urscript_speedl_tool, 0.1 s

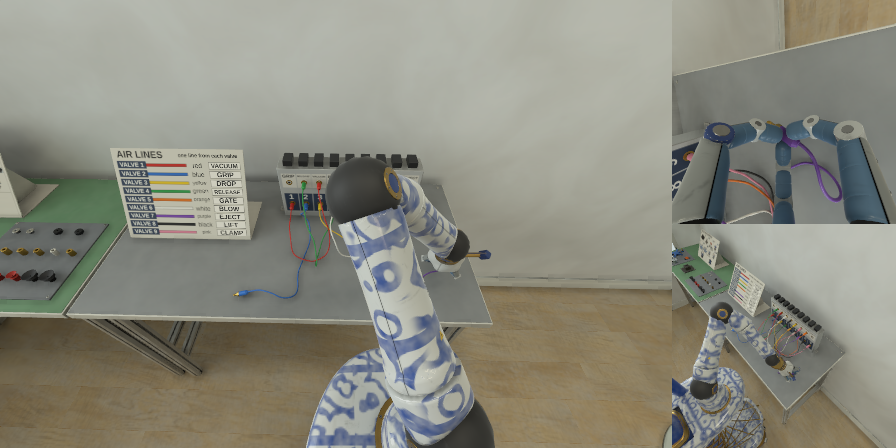R 322 679 466, 30 85 42, -52 52 -68, 9, tips 0 -11 132, 13 4 134, -13 6 134. Base. Head 0 48. Camera 1593, 0 74 67, 100 0 0

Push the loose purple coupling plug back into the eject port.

speedl(in_tool([0.040, 0.075, 0.099, -0.05, 0.09, 0.15]), a=5)
rq_move(255)
set_thumb([0.000, -0.011, 0.006])
set_index([0.000, 0.000, 0.000])
set_middle([-0.010, 0.002, 0.002])
set_base([0.000, 0.000, 0.00])
set_head([0.00, 0.00])
